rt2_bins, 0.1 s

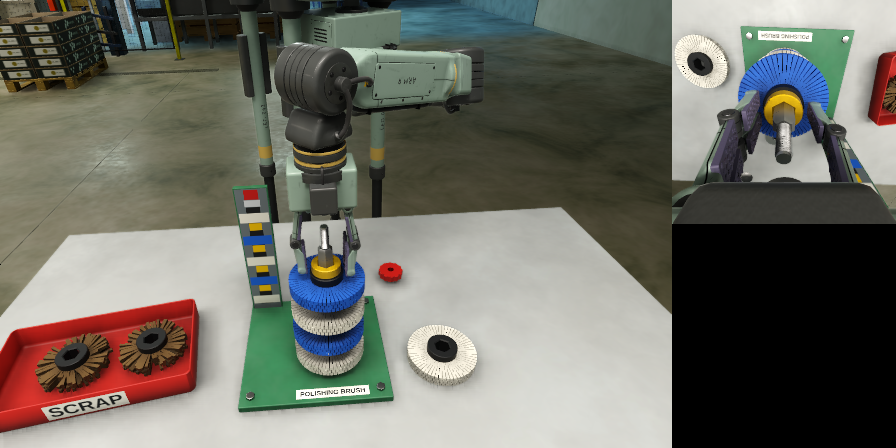R 656 -426 206, 0 0 -100, -50 -87 0, 52. Base. Camera 1049 -675 563, -69 47 -54, 58 82 -3

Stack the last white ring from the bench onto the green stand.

0 128 128 128 128 128 128 134 128 128 128
